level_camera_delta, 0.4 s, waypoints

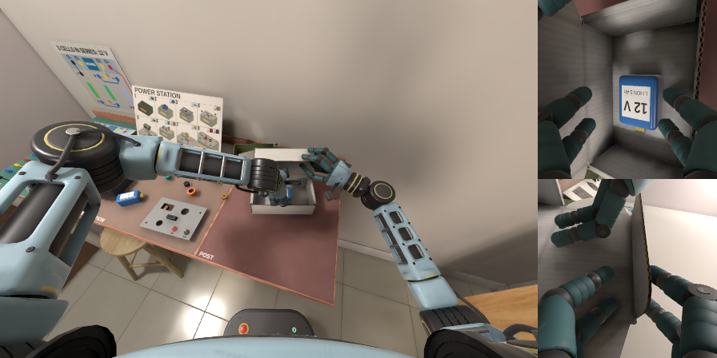R 122 390 416, -81 -10 57, 0 -98 -17, 29, tips 19 -20 131, 19 25 132, -19 21 131, -19 -19 131. L 45 488 375, 27 84 48, -1 50 -87, 69, tips 19 42 131, 19 -42 131, -19 -42 131, -19 42 131. Base. Camera 1369, 0 76 65, 100 0 0

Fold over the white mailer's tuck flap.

R499506501502500500482i500487496m500500500r500496501 L500502500500500500499t500500500i500500500m500500500r500505499
